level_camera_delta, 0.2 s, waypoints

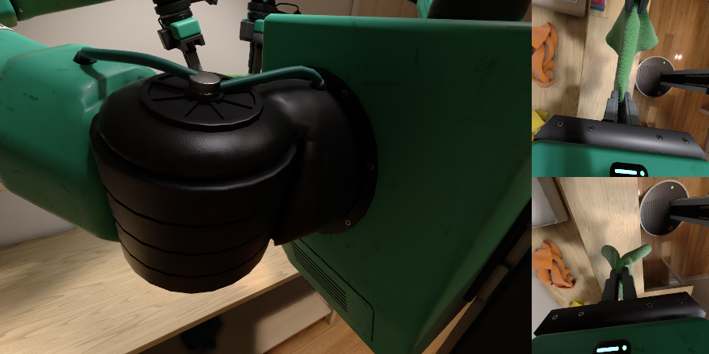R -22 121 714, -9 99 -6, 52 -1 -86, 8. L -145 125 639, 26 95 15, 51 0 -86, 9. Base. Camera 757, 3 51 86, 100 -7 0

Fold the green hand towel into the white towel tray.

R505500503500500501497 L505499503500501501496 B503468501
